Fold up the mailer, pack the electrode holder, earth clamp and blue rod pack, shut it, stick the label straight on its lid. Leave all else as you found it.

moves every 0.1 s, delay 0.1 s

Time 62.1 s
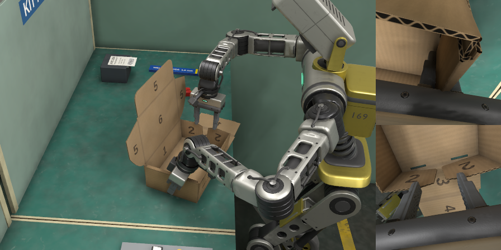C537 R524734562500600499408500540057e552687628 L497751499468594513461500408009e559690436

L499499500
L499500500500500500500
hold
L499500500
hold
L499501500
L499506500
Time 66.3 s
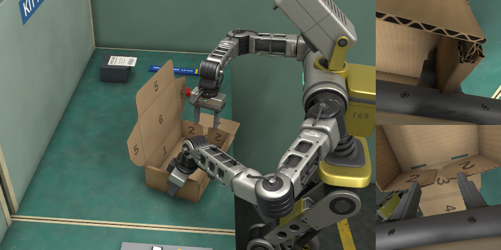C537 R525734562500600498408501540059e552687628 L498752498473596512461500408010e558690437

L499504501
L499504501502500504510
hold
R500507500 L499507501
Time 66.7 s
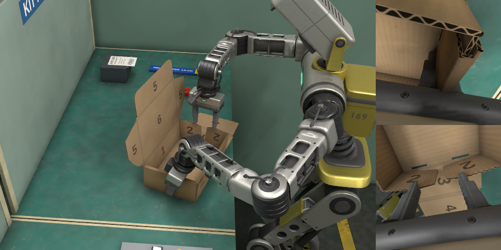C537 R524734562500600499409500540060e552687628 L496752499472595512461500408009e558690437

R500510500 L500513500501499503490
R500513500 L500516499
R500516499 L501519500501500501503
R501516499 L501521500
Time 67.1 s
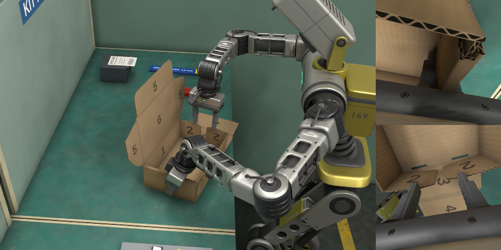C537 R523734562499600498409500540059e552687628 L496752499469594513462500408010e558690437

L501523500
L501523499
R501516499 L501524499
L501525499
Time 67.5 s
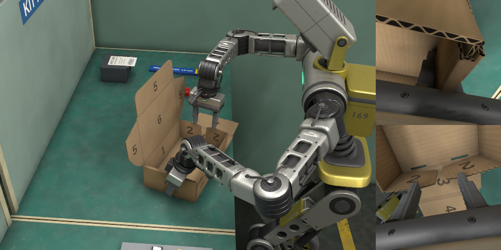C537 R523734562499600498409499540058e552687628 L496752499470594513461500408013e558691437

L500526499
hold
hold
hold
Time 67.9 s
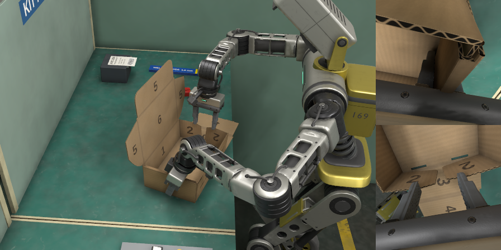C537 R523734562498600498409499540058e552687628 L496752499470595513461500408013e558691437

R498513493 L500518500
R497511488 L499511500501500502496
R497506490 L499507501
R500500498500498499460 L499503500
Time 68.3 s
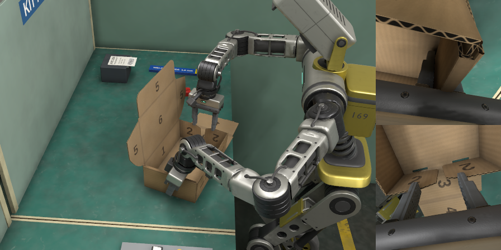C537 R523734560499600498408500540059e551687626 L496752499472595513461501408013e558691437

R508491506500487500460 L499503500
R515483513500474501460
R517488520499464502481
R516499527499459502500
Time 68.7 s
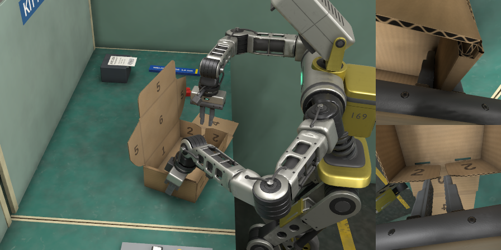C537 R526730562499600499402500521005e552685629 L496751499469594513461500408010e558691437

R516509537500456502500
R517515547500455502500
R518518553500455502500
R518520556500456502500
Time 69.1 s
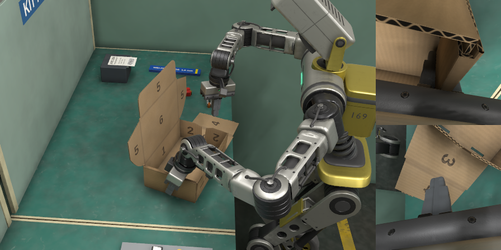C537 R534732578497600497410496458000e561686646 L496751499469594513461500408010e558690437

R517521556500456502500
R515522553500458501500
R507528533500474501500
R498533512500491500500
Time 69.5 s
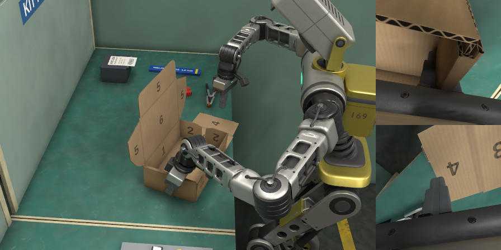C537 R543743604497600494458493409000e584690668 L496751499469594513461500408010e558690437

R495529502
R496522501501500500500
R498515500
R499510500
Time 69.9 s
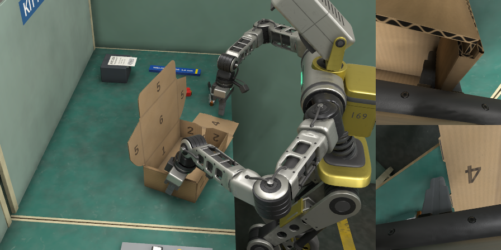C537 R541754605497600494462493408000e584694667 L496751499469594513461500408010e558690437

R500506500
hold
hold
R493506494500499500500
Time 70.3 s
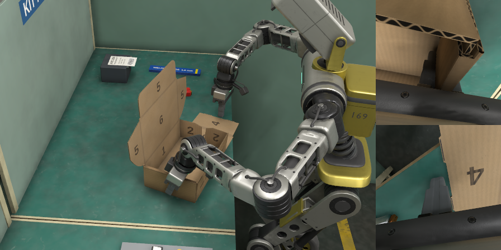C537 R541754605497600494462493408000e584694667 L496751499469594513461500408010e558690437

R488506489500498500500
R487506489
R491505493
R493502494497500502500
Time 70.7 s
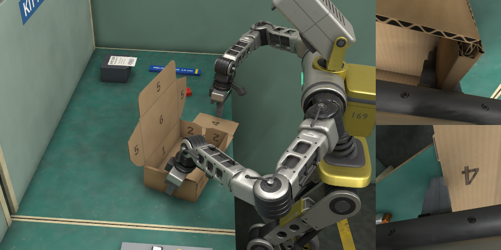C537 R539754604499600496463496407000e580695665 L496751499469594513461500408010e558691437

R493498494495500503500 L501505500
R494490493491499504500 L501505501
R496482491487499505500
R495478486486500505500
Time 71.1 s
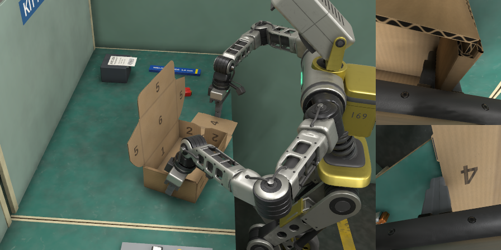C537 R538753603496600491463490408000e582694666 L496751498469594512462500408010e559690437

R493478479487500505500 L501505503
R490482470490499504500
R488488464 L501505505501501500497
R491497470 L501505507501501500507
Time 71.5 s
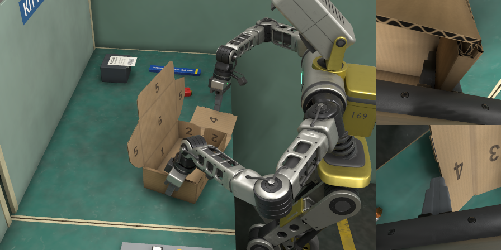C537 R536744599490597477464475410000e585692668 L495751497469594512462499407010e559690436

R496501489498500501500
hold
hold
hold
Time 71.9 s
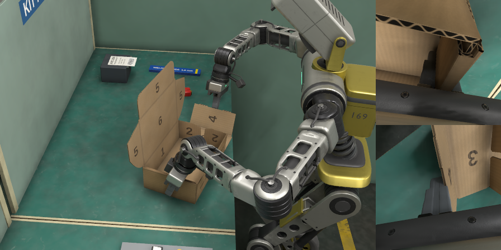C537 R533743591488596474465471411000e580694665 L496751498469594512462499407010e559690436

hold
R495489488502500499500e485491490
R491477475504500498500
R488473468505500498500
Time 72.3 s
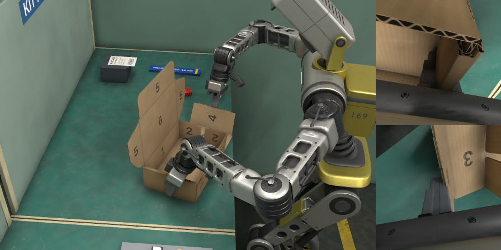C537 R532739588489596475464473411000e578692664 L496751498469594512462499407010e559690437

R488475467506500498500
R487478464506500500500
R486482461506500503500
R485489460505500504500
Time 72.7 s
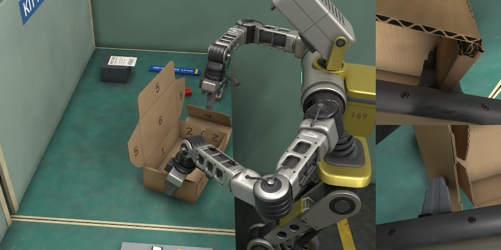C537 R526729574491598484464481409000e563686650 L496751498469594512462499408010e559690437

R485494459504500504500
R486500461503500505500 L501505504
R488504466502499506540
R494507482502500505540
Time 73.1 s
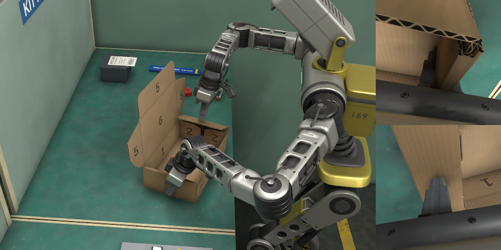C537 R520727557484598490465485407000e553681632 L496751498469594512462499408010e558690437

R499510499504500505540
R502512509506501504540
R503512511507501503540
R501510506506501504512
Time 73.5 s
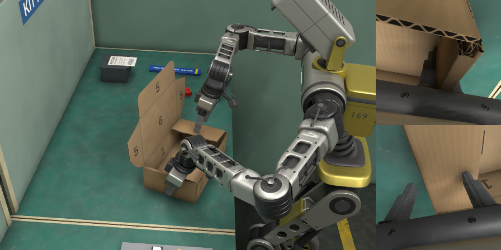C537 R520731557477597498465490407083e551681627 L496751498469594512462499408010e559690437

R500510501505501504500
R499516498504501504500
R498523497505500504492
R498526498505500504500
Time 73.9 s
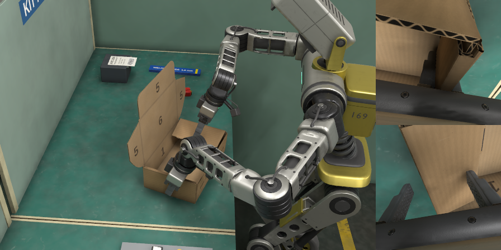C537 R520736557471596505465494407084e551682625 L496751498469594512462499408010e558690437

R499525499505501503479
R501523503504501501500
R502518505503501500478
R502512508
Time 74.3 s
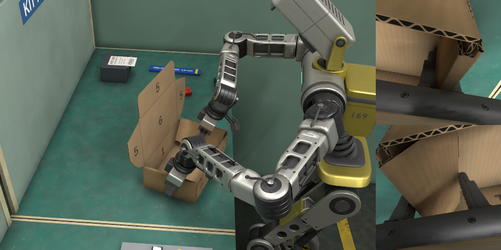C537 R520747557468594512464499407047e550686621 L496751498469594512462499408010e558690437

R503507510500500500490
R503503510500500500475
R502501509
R500501504501500499495
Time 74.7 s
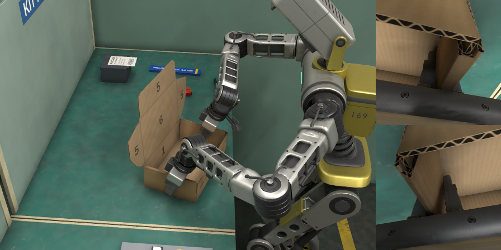C537 R521749560467594512463499407017e551687624 L496751499469594512461500408010e558690437

hold
hold
R500500502500500500494
hold
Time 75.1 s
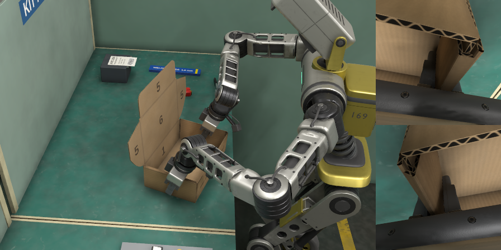C537 R522749561468594513463500407012e551687624 L496751499469594513462500408010e558690437

R499500501
R499501501
R499503501
R499505501501499500496
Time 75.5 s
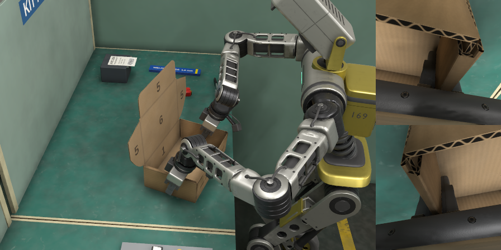C537 R522749561468594513463500407010e551687625 L496751499469594513462500408010e558690437

R499508500501499499509
R499508500
R499507500500499500500
hold
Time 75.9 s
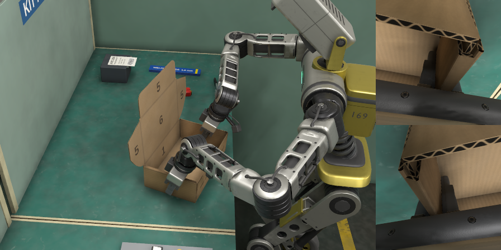C537 R522750561468594513463500407010e551688624 L496751499469594513462500408010e558690437

hold
R499501500500500500500 L499501500500500500500
hold
hold
